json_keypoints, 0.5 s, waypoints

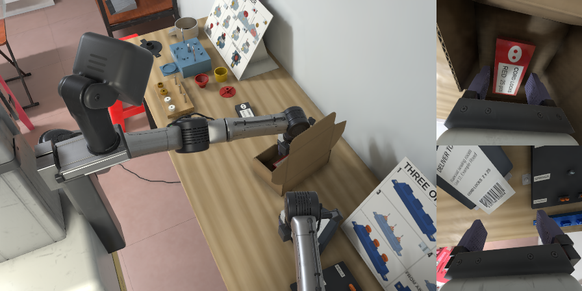R 516 -29 123, 0 0 -100, 0 -100 0, 94. L 682 281 41, 0 0 -100, 26 -97 0, 68. Base. Camera 198 -435 1116, 20 62 -76, 92 -38 -7
{"right": {"points": [516.0, -29.0, 243.4, 516.0, 28.0, 123.4, 515.9, -86.0, 123.4]}, "left": {"points": [682.0, 281.1, 160.7, 693.6, 238.6, 40.8, 671.2, 323.3, 40.6]}, "base": [0.0, 0.0, 0.000]}

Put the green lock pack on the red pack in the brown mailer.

{"right": {"points": [516.1, -28.8, 243.4, 516.1, 28.2, 123.4, 516.0, -85.8, 123.4]}, "left": {"points": [645.3, 316.6, 222.4, 663.3, 276.2, 102.6, 628.0, 356.4, 102.3]}, "base": [-0.7, 0.0, 0.000]}
